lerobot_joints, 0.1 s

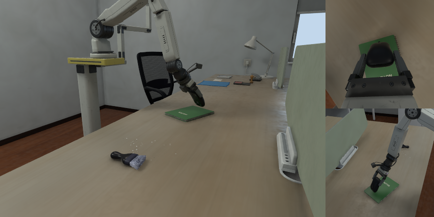R joints -1 56 108 107 36 -158, 581 111 854, 38 57 -73, 83 -56 0, 63. Camera 885 -887 1071, -42 86 -28, 90 44 1
{"j1.pos": -0.7, "j2.pos": 55.7, "j3.pos": 108.4, "j4.pos": 107.2, "j5.pos": 35.9, "j6.pos": -157.9, "grip.pos": 93}

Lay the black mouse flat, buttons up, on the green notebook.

{"j1.pos": 0.9, "j2.pos": 57.2, "j3.pos": 109.2, "j4.pos": 109.4, "j5.pos": 38.6, "j6.pos": -162.2, "grip.pos": 91}
